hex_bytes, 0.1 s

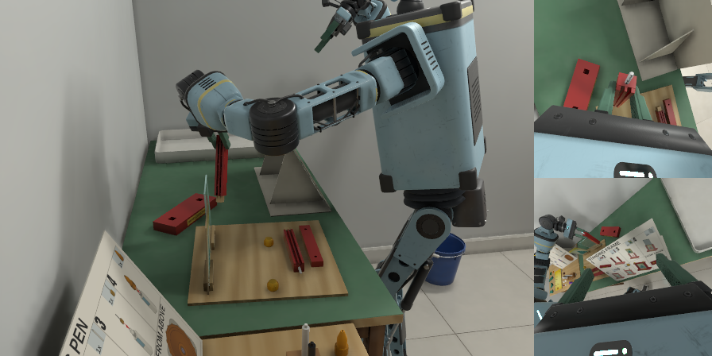R 187 186 1684, -63 68 -38, -7 43 90, 110. L -133 413 1267, 24 85 46, 93 -7 -36, 26. Base. Camera 652, 0 38 93, 100 1 0

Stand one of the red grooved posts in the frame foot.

8008008008008008000008867507D28058E284FFFF800800800
